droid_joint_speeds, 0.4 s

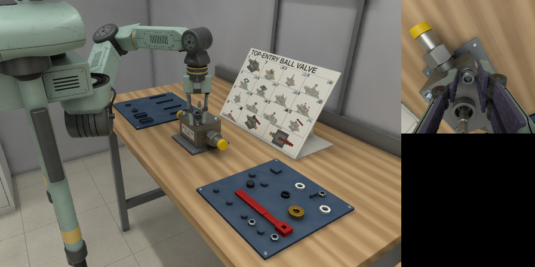R joints -66 110 67 130 60 94 52, 550 -32 111, 0 1 -100, -85 52 0, 26. Torso joints 587. Base. Camera 73 -834 534, 46 76 -46, 85 -52 0

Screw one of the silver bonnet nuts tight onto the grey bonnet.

[0.00, 0.01, 0.01, -0.02, -0.01, -0.01, -2.03, 0.79, 0.000, 0.000, 0.000, 0.000]
